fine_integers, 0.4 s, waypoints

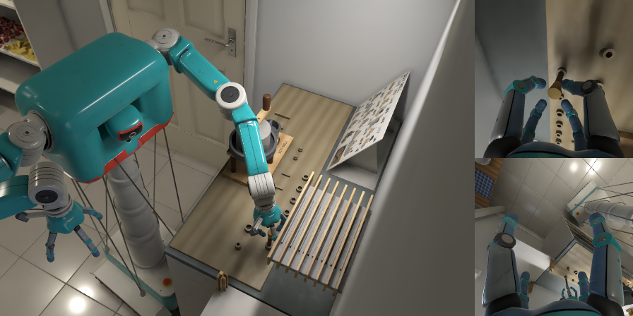R 328 -360 372, 0 0 -100, 0 100 0, 126, tips 0 -73 123, 72 0 123, 0 72 123, -72 0 123. L 622 79 118, 21 4 -98, -56 -81 -15, 36, tips 0 24 124, 25 0 123, 0 -26 123, -26 0 123. Base. Camera 952 -543 1279, -39 52 -76, 79 61 1
32798,-36036,37202,15,-31371,-25,12610,0,-7255,12322,7238,0,12328,0,7237,12328,-7239,0,12327,62178,7900,11802,-28861,9143,-2836,3633,0,2400,12352,2534,0,12348,0,-2573,12306,-2577,0,12306,0,0,0

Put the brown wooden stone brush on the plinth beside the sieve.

32780,-36024,37214,15,-31370,-24,12610,0,-7253,12323,7235,0,12329,0,7235,12329,-7235,0,12329,62147,7831,10544,-28851,9154,-2846,1970,0,1448,12352,1565,0,12352,0,-1746,12310,-1751,0,12309,-1,1,3
